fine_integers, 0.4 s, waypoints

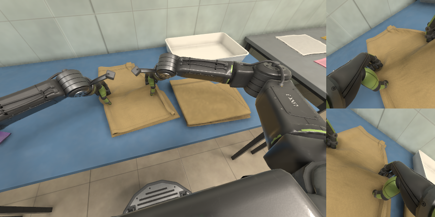R 565 -69 799, 2 16 -99, 100 9 3, 51, tips 15 12 124, 21 77 126, 4 80 125, -12 78 122, -28 79 109. L 551 127 800, 4 -16 -99, -100 -9 -3, 48, tips 15 -15 124, 21 -77 125, 4 -79 125, -12 -77 121, -27 -79 109. Base. Head -14 52. Camera 95 -18 1241, 60 -15 -79, -24 -97 0
56536,-6875,79865,-20504,-22444,-1993,5143,1520,1240,12433,2073,7728,12568,443,8036,12524,-1239,7794,12196,-2782,7936,10936,55055,12742,80044,22498,-20544,2143,4764,1538,-1528,12439,2099,-7728,12532,433,-7857,12537,-1245,-7742,12147,-2718,-7924,10925,0,0,0,-2436,9080

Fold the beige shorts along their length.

56470,-6944,79528,-20513,-22400,-1907,1757,1597,3365,12175,2075,6313,12353,449,7230,12413,-1239,6803,12200,-2785,7043,10935,55064,12717,80003,22495,-20543,2139,2169,1613,-3029,12278,2100,-6656,12446,436,-6807,12445,-1243,-6711,12149,-2721,-6878,10921,6,10,-3,-2430,9081
